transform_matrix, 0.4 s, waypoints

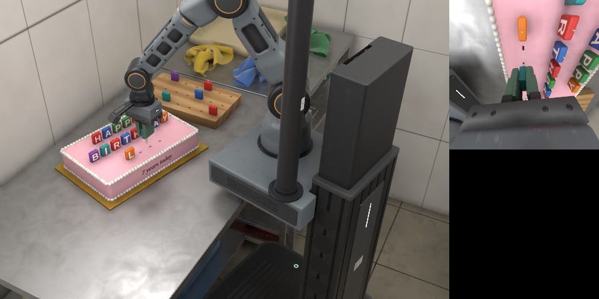R 392 227 133, 1 0 -100, 99 12 1, 11. Base. Camera -643 1088 1082, 52 -60 -61, -76 -65 0
matrix: -0.120 0.993 0.006 0.392 0.993 0.120 -0.003 0.227 -0.004 0.006 -1.000 0.133; gripper: 0.011
base: 0.000 0.000 0.000

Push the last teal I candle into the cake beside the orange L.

matrix: 0.041 0.999 0.001 0.392 0.999 -0.041 0.008 0.254 0.008 0.001 -1.000 0.129; gripper: 0.000
